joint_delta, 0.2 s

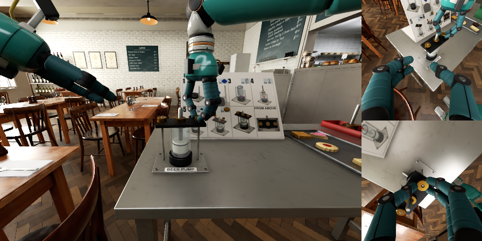R joints 95 31 -68 67 -91 95 16, 544 -48 995, 0 0 -100, -78 -62 0, 16, tips 0 -16 145, 12 17 146, -12 16 146. L joints 42 70 -22 131 -111 57 -68, 465 155 1057, 58 -55 -60, -68 -73 1, 33, tips 0 26 145, 12 -25 146, -12 -24 146. Torso joints 483. Base. Head 0 17. Camera 202 0 1084, 95 0 -30, 0 -100 0

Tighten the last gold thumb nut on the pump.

R499503501502500500799485t500511495i500492498m500493498 B500500500
